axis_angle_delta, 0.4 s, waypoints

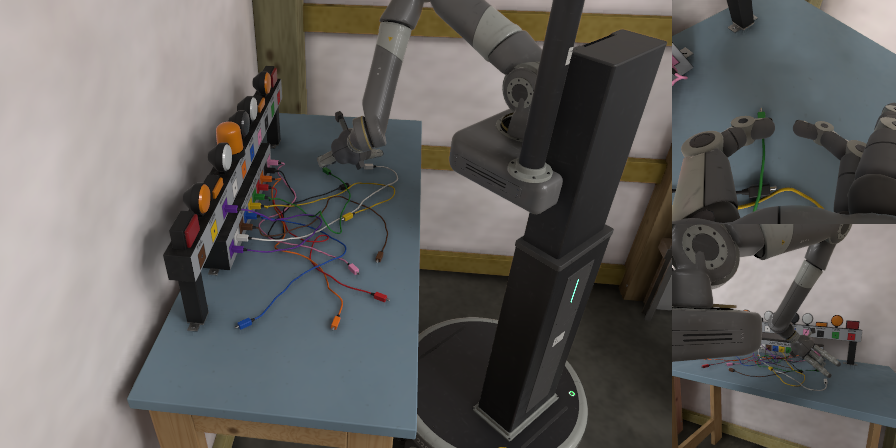R 550 177 902, 71 -21 -67, -20 -98 10, 22, tips 0 -24 158, 30 124 157, 0 22 160, -30 124 157. Base. Camera -620 1119 1778, 63 -50 -60, -62 -78 0

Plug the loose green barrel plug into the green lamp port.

position: -0.5 3.5 -1.0; rotation: -0.46 -0.13 -0.88 8.7; gripper: 2.2; thumb: 0.0 0.0 0.0; index: 0.0 -0.1 0.0; middle: 0.0 0.0 0.0; ring: 0.0 0.1 0.0
base: 0.0 0.0 0.0
